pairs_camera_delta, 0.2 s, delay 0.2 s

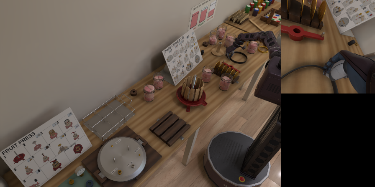R 782 -320 2079, 23 66 72, -97 15 17, 0, tips 13 34 104, 19 42 105, 5 43 104, -9 34 54, -18 33 48. Base. Camera 1331, 0 -68 -74

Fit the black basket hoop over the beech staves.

position x=+0 y=-13 z=-14 rotation rx=-0.1 ry=-0.1 rz=+0.0 thumb thumb_x=+10 thumb_y=+45 thumb_z=-42 index index_x=-8 index_y=-26 index_z=-18 middle middle_x=-3 middle_y=-26 middle_z=-20 ring ring_x=+0 ring_y=+0 ring_z=-3 little little_x=+1 little_y=+0 little_z=-3 | base forward=+0 left=+0 turn_left=+0.0
